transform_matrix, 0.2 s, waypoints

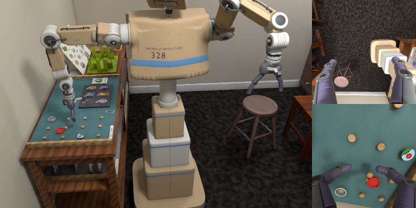R 25 -558 60, 0 0 -100, 98 18 0, 52, tips 0 -35 135, 0 33 131. L 359 387 385, 0 0 -100, 0 -100 0, 126, tips 0 75 146, 0 -74 147. Base. Camera 1364 -205 1070, -81 8 -58, 11 99 -1
right matrix: -0.183 0.983 0.000 0.025 0.983 0.183 -0.002 -0.558 -0.002 -0.001 -1.000 0.060; gripper: 0.052; thumb: 0.000 -0.035 0.135; index: 0.000 0.033 0.131
left matrix: 1.000 -0.001 -0.002 0.359 -0.001 -1.000 0.002 0.387 -0.002 -0.002 -1.000 0.385; gripper: 0.126; thumb: 0.000 0.075 0.146; index: 0.000 -0.074 0.147
base: 0.000 0.000 0.000

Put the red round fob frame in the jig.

right matrix: -0.293 0.956 0.006 0.046 0.956 0.293 -0.005 -0.590 -0.007 0.004 -1.000 0.055; gripper: 0.050; thumb: 0.000 -0.033 0.131
left matrix: 1.000 -0.001 -0.001 0.358 -0.001 -1.000 0.001 0.387 -0.001 -0.001 -1.000 0.385
